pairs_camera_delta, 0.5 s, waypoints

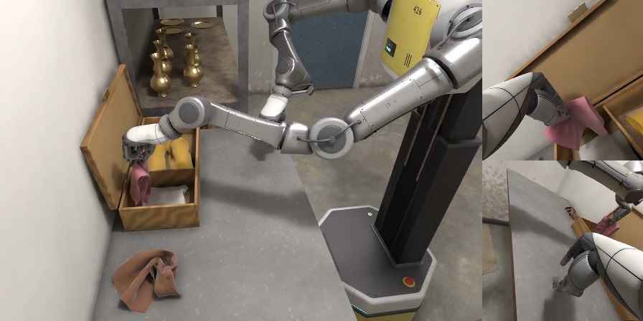R 106 -71 1167, -3 83 56, -57 45 -69, 21, tips 14 25 134, 16 77 135, 7 47 80, -11 43 72. L -285 6 927, -33 76 55, 94 21 27, 0, tips 17 -42 135, 17 -58 136, 7 -48 68, -11 -47 60. Base. Camera 742, 0 -79 -61

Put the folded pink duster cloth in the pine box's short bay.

R: position x=+0 y=+0 z=+0 rotation rx=+0.1 ry=+0.0 rz=+0.0 grip=+1 thumb thumb_x=+0 thumb_y=+0 thumb_z=+0 index index_x=+0 index_y=+0 index_z=+0 middle middle_x=+0 middle_y=+0 middle_z=+0 ring ring_x=+0 ring_y=+0 ring_z=+0 | L: position x=+6 y=+33 z=+26 rotation rx=-0.8 ry=-2.8 rz=+3.7 thumb thumb_x=+3 thumb_y=-25 thumb_z=-11 index index_x=+5 index_y=+27 index_z=-12 middle middle_x=+0 middle_y=+1 middle_z=+1 ring ring_x=+0 ring_y=+1 ring_z=+0 | base forward=+0 left=+0 turn_left=+0.0
